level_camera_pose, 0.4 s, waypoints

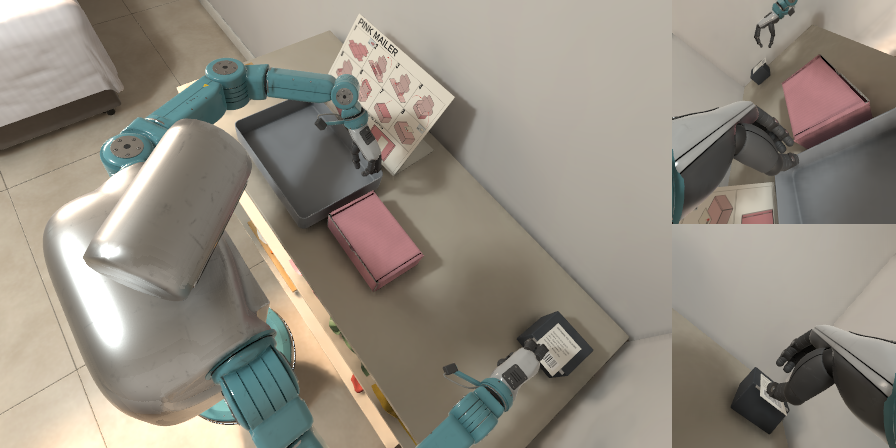R 495 822 112, 58 72 39, 59 -70 40, 28, tips 15 25 124, 21 68 125, 4 68 125. L 146 826 597, 0 100 0, -74 0 67, 12, tips 15 -33 124, 21 -60 126, 4 -60 125. Base. Camera 1767, 8 89 45, 100 -9 0
R624705278558572539559430540028t500500500i500500500m500500500 L537706399500600500426500567012t500500500i500500500m500500500 B500500500

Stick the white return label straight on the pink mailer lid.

R624706278558572539559430540029t500500501 L537707399500600500426500567012i500500499 B500437501
